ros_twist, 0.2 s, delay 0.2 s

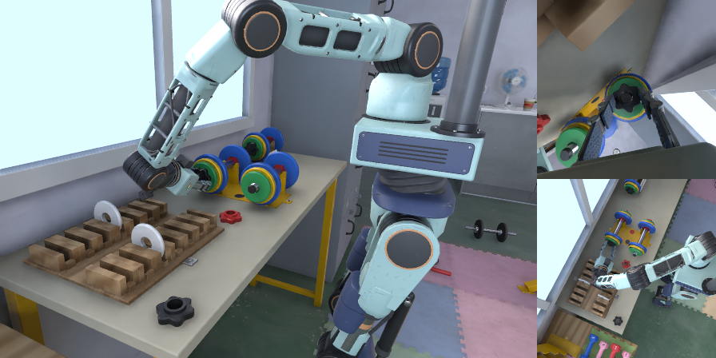R 529 49 68, 16 -92 -35, 87 -4 49, 51. Base. Camera 25 828 377, 33 -89 -31, -93 -36 5

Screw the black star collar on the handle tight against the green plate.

twist: {linear: {x: -0.001, y: -0.001, z: -0.002}, angular: {x: -0.02, y: -0.25, z: 0.00}}
gripper: {position: 0.035}
cmd_vel: {linear: {x: 0.000, y: 0.000}, angular: {z: 0.00}}
